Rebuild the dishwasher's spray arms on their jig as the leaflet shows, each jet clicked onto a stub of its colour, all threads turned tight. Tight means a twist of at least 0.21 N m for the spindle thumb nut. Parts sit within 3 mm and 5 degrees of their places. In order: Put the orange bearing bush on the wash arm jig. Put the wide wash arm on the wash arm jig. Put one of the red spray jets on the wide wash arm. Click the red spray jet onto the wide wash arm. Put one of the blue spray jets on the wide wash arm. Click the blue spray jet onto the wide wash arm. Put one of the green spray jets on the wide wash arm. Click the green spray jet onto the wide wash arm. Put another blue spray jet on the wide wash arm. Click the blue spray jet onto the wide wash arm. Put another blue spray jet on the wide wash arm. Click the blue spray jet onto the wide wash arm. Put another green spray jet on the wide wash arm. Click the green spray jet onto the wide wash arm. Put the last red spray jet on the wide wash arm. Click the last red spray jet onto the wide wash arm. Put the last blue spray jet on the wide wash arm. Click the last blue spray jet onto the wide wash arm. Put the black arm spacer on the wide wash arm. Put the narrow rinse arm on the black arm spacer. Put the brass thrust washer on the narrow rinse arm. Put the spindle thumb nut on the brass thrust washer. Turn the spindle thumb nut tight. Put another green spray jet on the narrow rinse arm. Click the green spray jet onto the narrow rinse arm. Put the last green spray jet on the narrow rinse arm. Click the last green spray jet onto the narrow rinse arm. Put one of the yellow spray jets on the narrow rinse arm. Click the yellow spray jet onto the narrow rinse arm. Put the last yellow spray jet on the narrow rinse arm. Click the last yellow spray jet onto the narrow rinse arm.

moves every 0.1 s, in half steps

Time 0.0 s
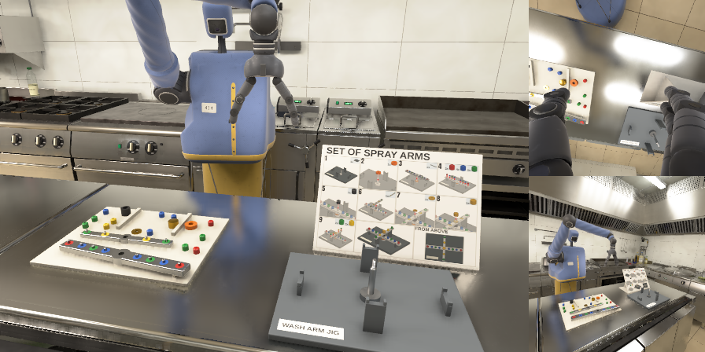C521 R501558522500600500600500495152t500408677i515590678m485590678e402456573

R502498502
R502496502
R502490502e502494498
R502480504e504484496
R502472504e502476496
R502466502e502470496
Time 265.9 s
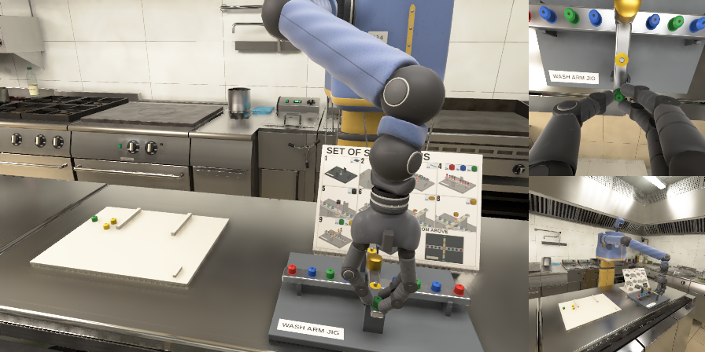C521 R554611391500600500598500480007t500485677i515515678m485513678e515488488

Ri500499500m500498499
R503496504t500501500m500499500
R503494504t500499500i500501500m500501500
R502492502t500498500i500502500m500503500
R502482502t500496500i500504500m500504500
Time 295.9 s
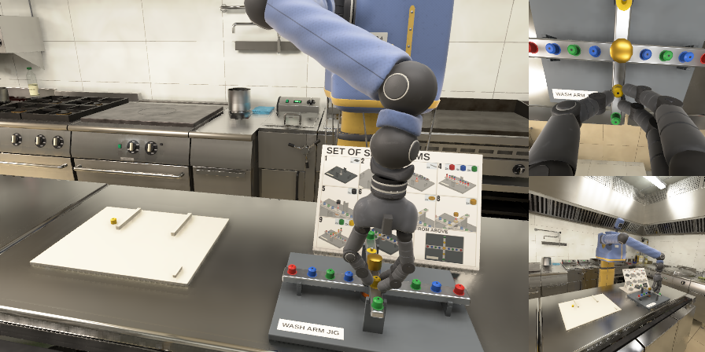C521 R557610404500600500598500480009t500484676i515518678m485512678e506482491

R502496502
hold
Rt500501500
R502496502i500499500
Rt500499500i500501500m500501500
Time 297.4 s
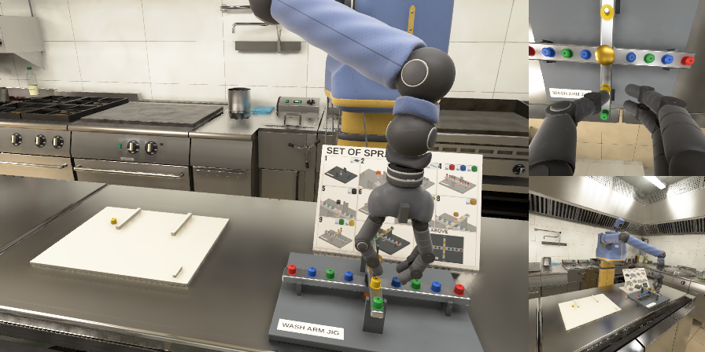C521 R564606404500600500598500480024t500476677i515523678m485522678e508479490

R503512504
R498510502
R498510502
R500516502
R500520502t500498501
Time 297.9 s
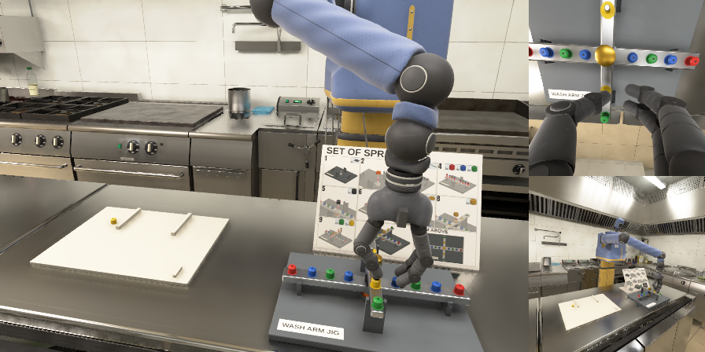C521 R563607404499600500598501480022t500478675i515523678m485522678e509481490

R500524502t500497502
Rt500496502
R502522502t500495503
Rt500494504
hold
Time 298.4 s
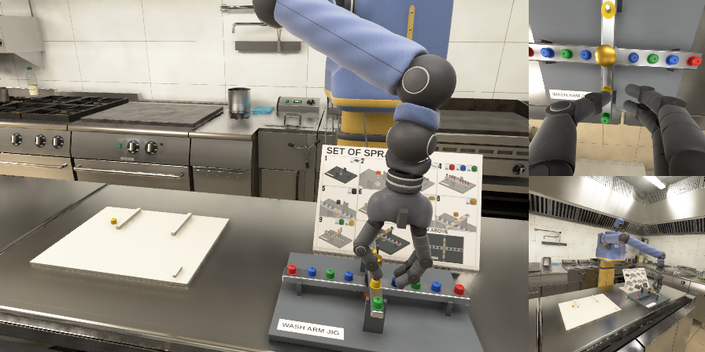C521 R563608404498600500598502480021t500479675i515523678m485522678e510482490

R502520502t500493504
R502506502t500492504e490504502
R501490504e485492505
R490478510t500492504
R475466521t500494502
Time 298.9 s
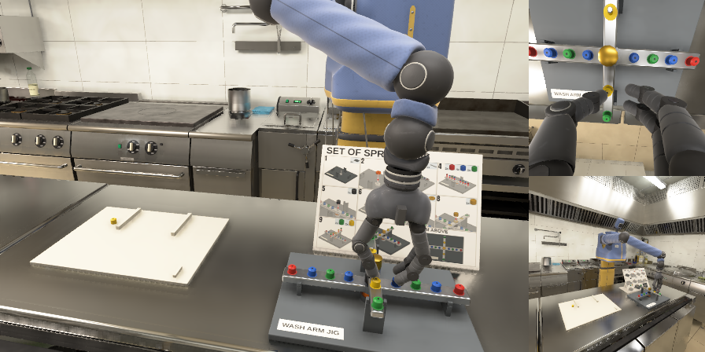C521 R561606405499600500598501480029t500472679i515523678m485522678e508479490

R452466537500506498500t500502499
R429474549500512498500t500505498
R414486556500520498500t500504498e414498542
R408494557500528500500e415500546
R407500559502530500500t500501499e415506549
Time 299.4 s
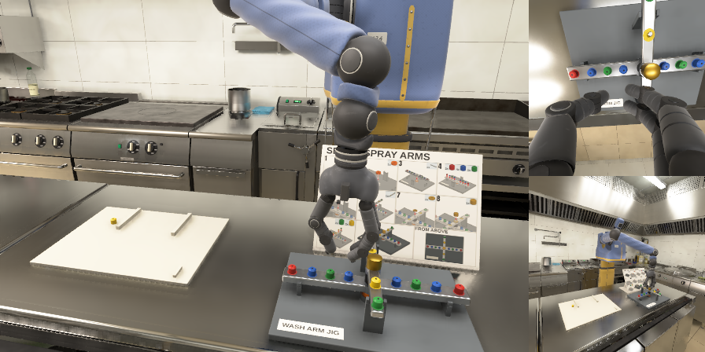C521 R540601418500600499593500463025t500476677i515523678m485522678e485475501

R407500559502530500500e416508553
R407500559500532500500e419510557
R407500561500532500500e421508561
R405500561502530500500
R407498559502530500500
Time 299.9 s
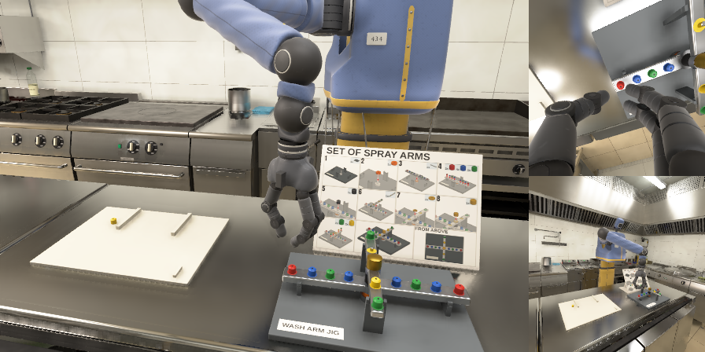C521 R517602432500600499581499441024t500476677i515523678m485522678e462476518

R407500559500530502500
R407502559500530502500e440506563
R407502559502530500500e441504567
R407502559502530500500e441510571
R407506559500530500500e446514573
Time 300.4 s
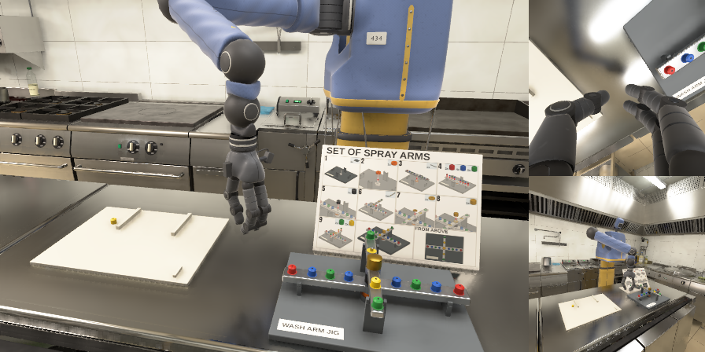C521 R490603448500600500561500421024t500476677i515523678m485522678e444478538

R407506559500532500500e448512574
R407506559500532502500e454512571
R409506559500530502500e458512570
R409512559500530500500e460514572
R409512559500530500500e465516569
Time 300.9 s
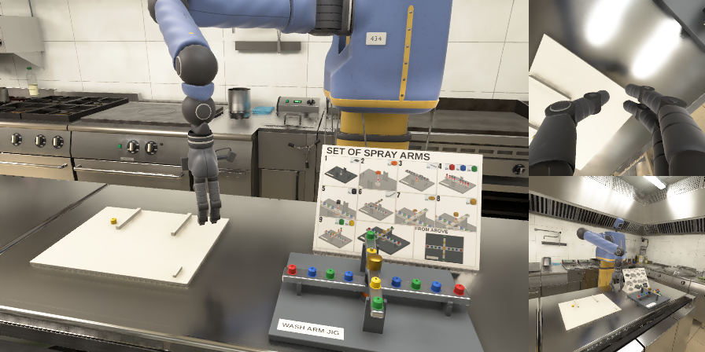C521 R462606465500600499533499405024t500476677i515523678m485522678e431480559

R409512559500530500500e471512566
R409514559500530502500
R407514559500530502500
R406512557500530500500
R409518559500530500500e481512556
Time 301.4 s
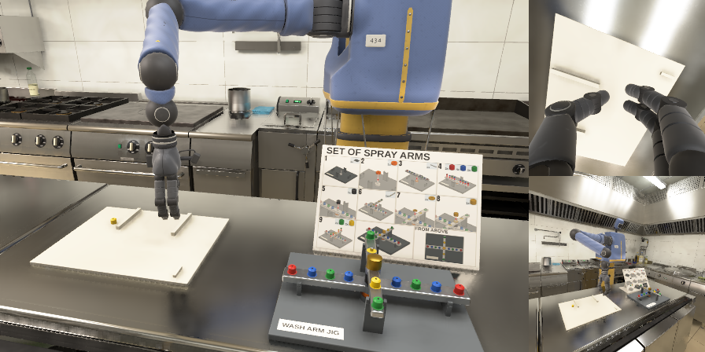C521 R436611480500600499505499400024t500476677i515523678m485522678e422483579

R409518559500532500500
R409518559500532502500
R409522559500530502500
R408518557500530502500
R409518559500530500500
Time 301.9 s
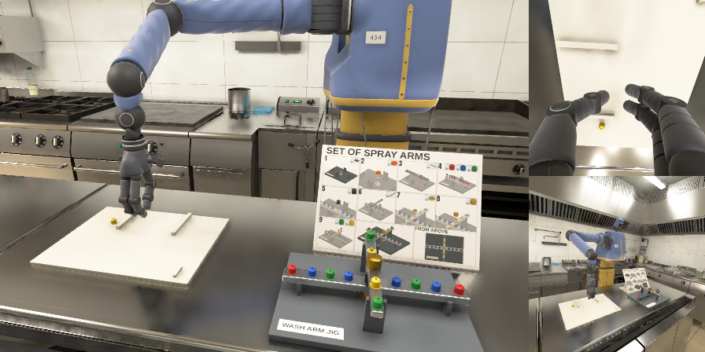C521 R413617494500600500479500402024t500476677i515523678m485522678e418486594

R409518559498530500500e492508538
R410518556498530502500e493506528
R418518553500524502500e497508517
R427518547500516502500
R445516536500508502500
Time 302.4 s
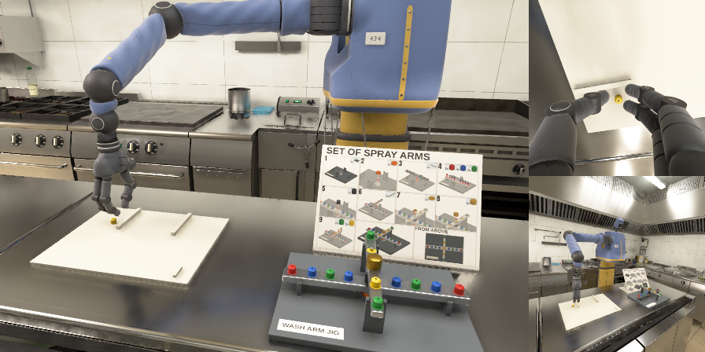C521 R388623509500600500456500410024t500476677i515523678m485522678e417488603

R466516524
R480514514
R490510510
R499504504
hold
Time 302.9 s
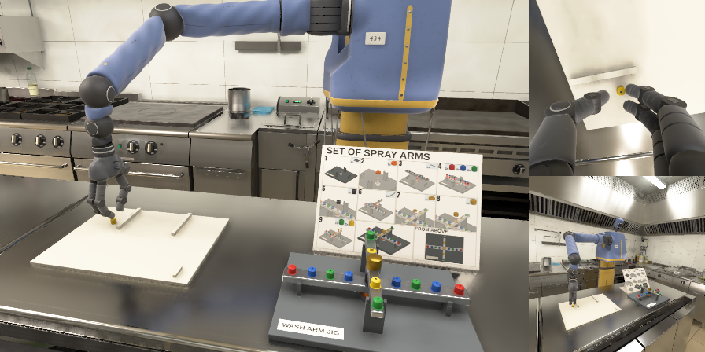C521 R384627511500600500456500410024t500476677i515523678m485522678e417490604

hold
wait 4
R502504498
R501512496
R501518496
R502518498
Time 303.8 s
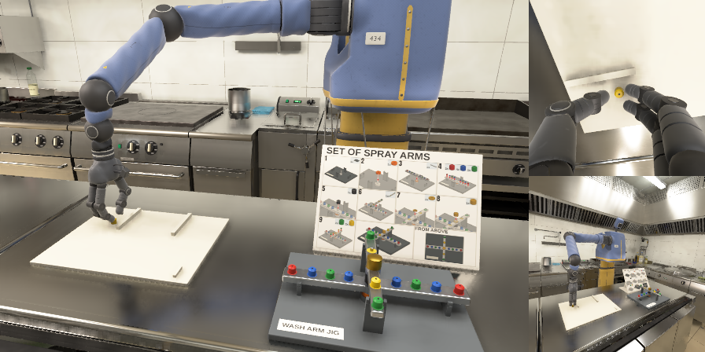C521 R383630510500600500456500410024t500476677i515523678m485522678e417491601

R502514502
R503510504
R503504504
hold
hold
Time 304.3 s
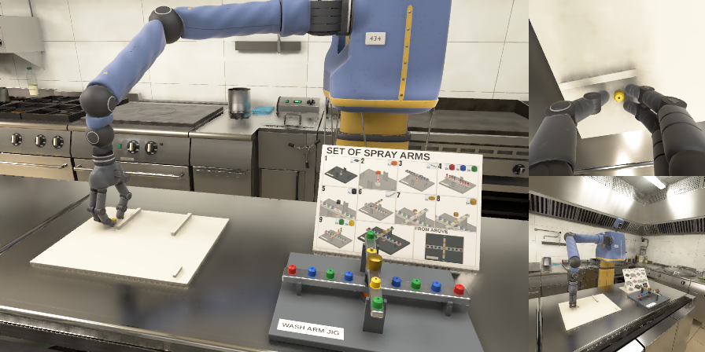C521 R383633510500600500456500410024t500476677i515523678m485522678e417492600

Rt500504500i500495500m500497501
Rt500505500m500496501
Rt500505500i500494500m500495500
Rt500505500i500494500m500494500
Rt500505500i500494500m500494500
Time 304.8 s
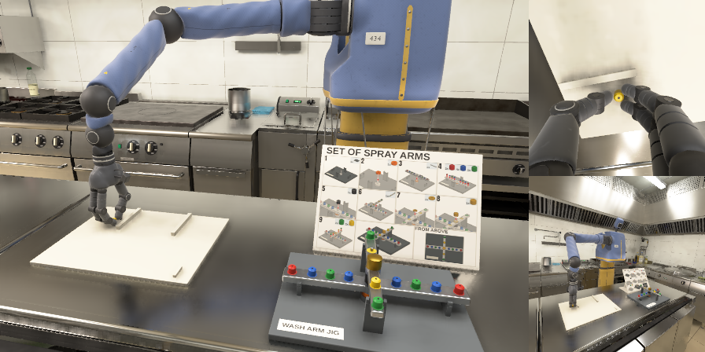C521 R383633510500600500456500410011t500483677i515516678m485516678e417492600

Rt500501500i500499500m500499500
Rt500502499i500498499m500498499
Rm500499499
Rt500503499i500497499m500498499
hold
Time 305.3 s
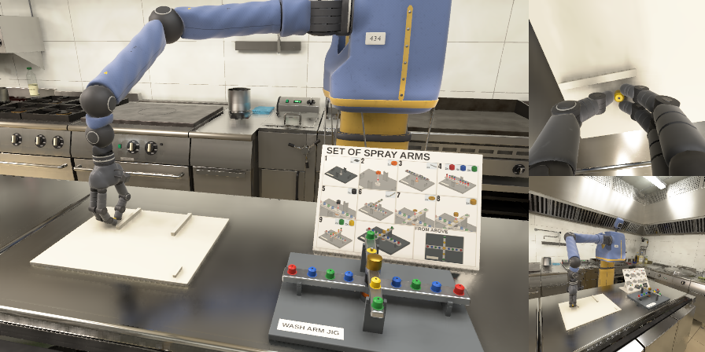C521 R383633510500600500456500410008t500484676i515514678m485514678e417492600

hold
R504486501
R508476499
R521464494
R539458489
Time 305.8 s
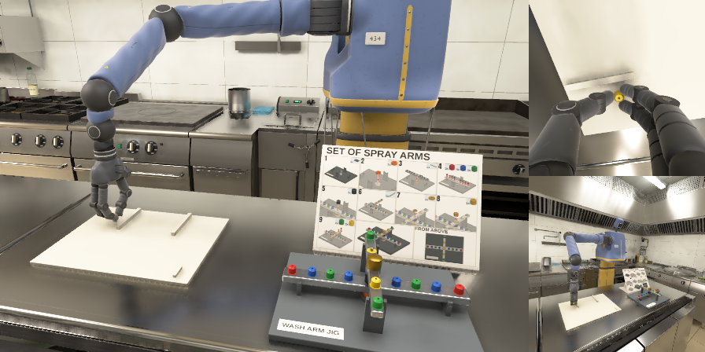C521 R386628509500600500456500410007t500484676i515514678m485514678e417491602

R561460479500492500500e500488490
R584464467500484500500e502486479
R597472461500476500500
R603480460500470500500
R603486462502468500500
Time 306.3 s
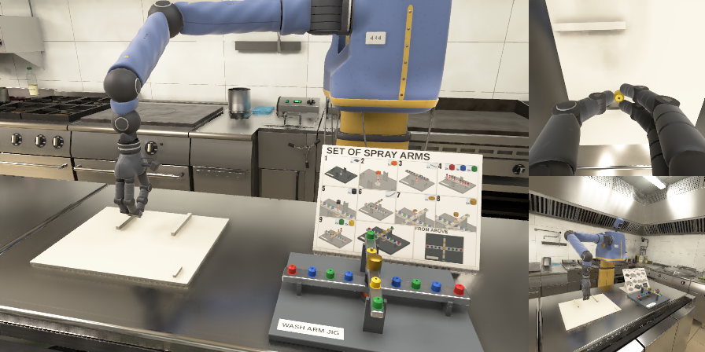C521 R409621500499600499474499403007t500484676i515514678m485514678e417488599

R603486462502468498500e508496454
R603484460500468498500e510490452
R603482462500466498500
R605482461500466498500
R605486461500468500500
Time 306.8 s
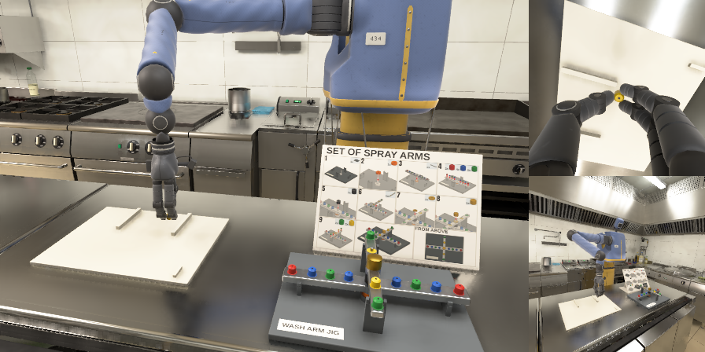C521 R436618489500600499505499400007t500484676i515514678m485514678e420486588

R603484460500468500500
R603484462502468500500e521494433
R603484462502468498500e522492431
R603484460500468498500e523490433
R603486462500468500500
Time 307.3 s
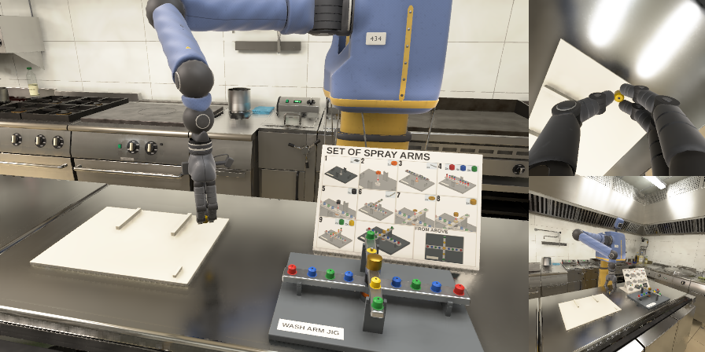C521 R463614478500600500534500406007t500484676i515514678m485514678e425484571

R603484462500466500500
R603484460500466498500
R603484462500468498500e536494429
R605484461500468500500e541492424
R603484460500468500500e545490423
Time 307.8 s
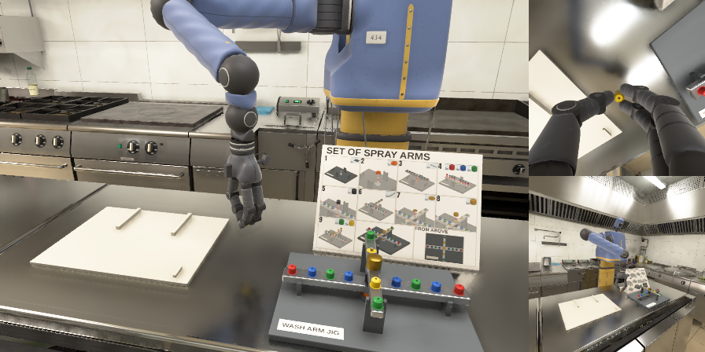C521 R491611467500600500561500421007t500484676i515514678m485514678e435481551

R603486462500468500500e550496424
R603482460500468498500e550494428
R603484462500468498500e556498427
R601482460500468500500e560496426
R603484460500468500500e561492428
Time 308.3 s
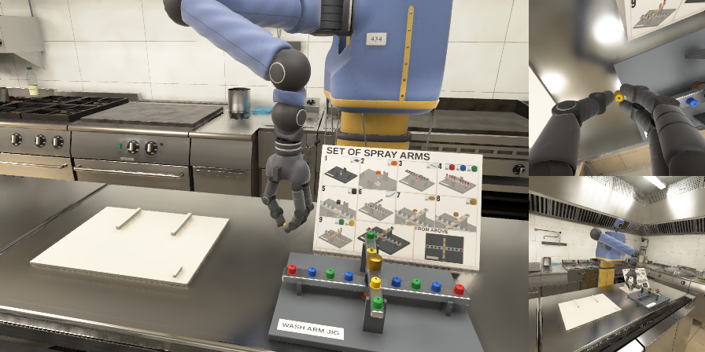C521 R518608456500600500582500443007t500484676i515514678m485514678e450479531

R605484461500466500500
R605484461498466500500
R603486462498468500500
R601484462500468498500e574492438
R601486462500470498500
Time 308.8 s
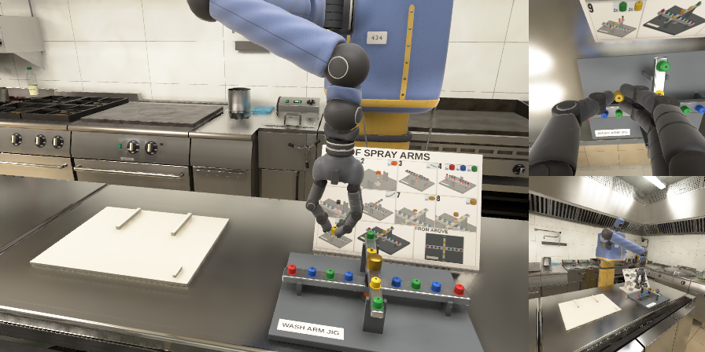C521 R545604445500600500596500471007t500484676i515514678m485514678e469477513

R593488463498476500500
R580494472500484500500
R559498479
R542502486
R525506492498500500500e524504486
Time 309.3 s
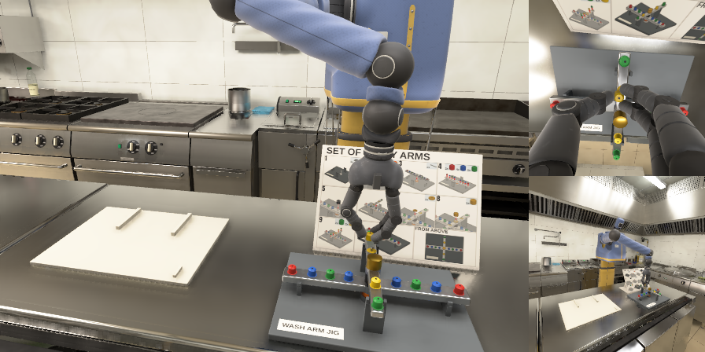C521 R562604438500600500598500480007t500484676i515514678m485514678e484478502

R515508495
R508504499
hold
hold
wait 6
R503504504
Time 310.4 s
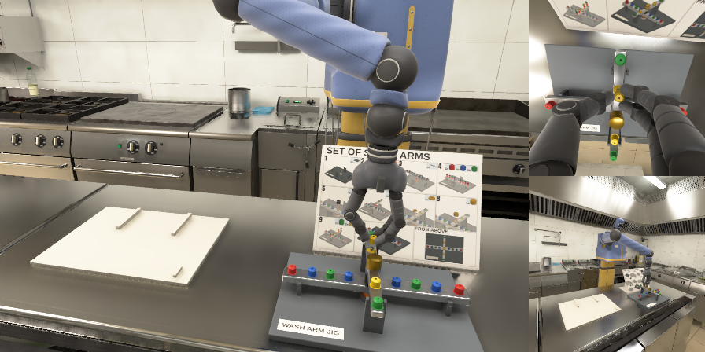C521 R563606437500600500598500480007t500484676i515514678m485514678e486478501

R503510504
R500514502
R500512502
R502512502
R504510501
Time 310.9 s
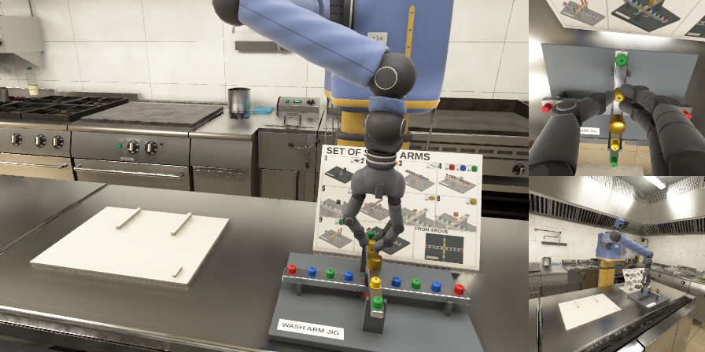C521 R563609438500600500598500480007t500484676i515514678m485514678e486480501

R503506504
R503500504
hold
hold
R502496502t500501500i500499500
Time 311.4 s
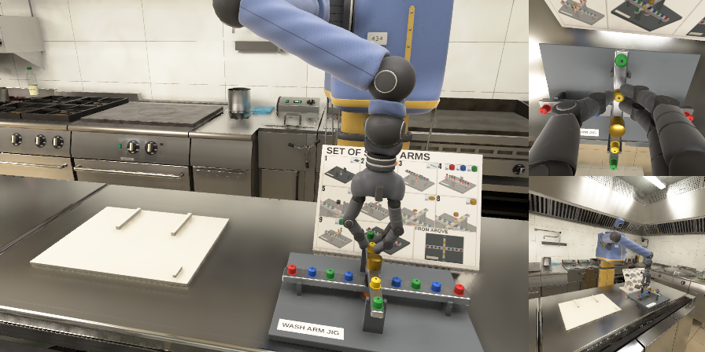C521 R563610438500600500598500480007t500484676i515514678m485514678e486481501

R502494502m500499500
Rt500499500i500501500m500501500
R502492502t500498500i500502500m500503500
R504484501t500496500i500504500m500504500
R506474501t500495500i500505500m500505500
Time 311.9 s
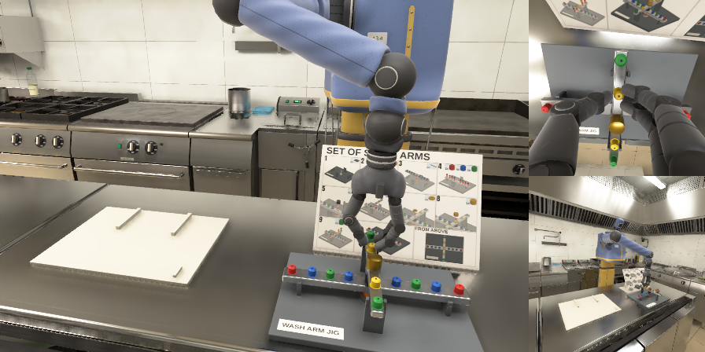C521 R563608438500600500598500480014t500481677i515517678m485517678e486480501

R512472500t500495500i500506500m500505500
R520476499t500496500m500504500
R532486494
R535496494
R526506497
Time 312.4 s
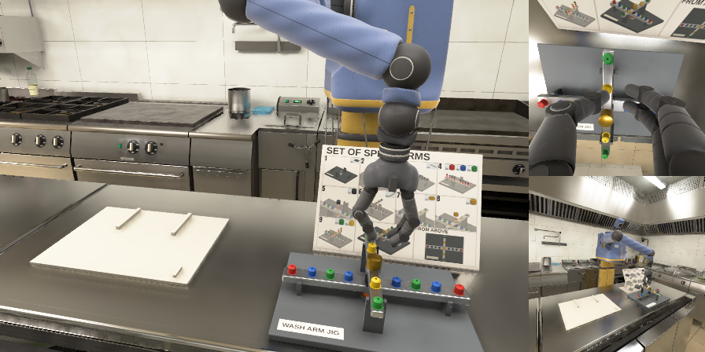C521 R570605436500600500598500480023t500476677i515522678m485522678e490478499

R512510500
R502512502
R501512504e506504497
R501512504e506504497
R500516502e499516496
